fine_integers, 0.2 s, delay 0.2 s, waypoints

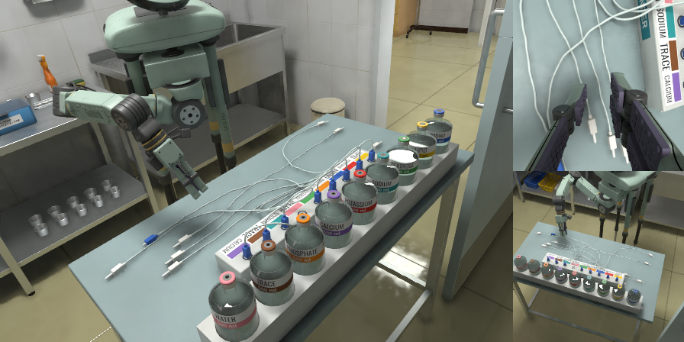R 629 -59 125, 23 41 -89, 91 24 34, 26. Base. Camera 1464 -99 666, -82 21 -53, 31 94 -12
62920,-5862,12520,-17497,-24350,-7349,2594,0,0,0

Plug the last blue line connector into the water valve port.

62814,-9884,11220,-17250,-25573,-4966,2594,-30,-12,-1
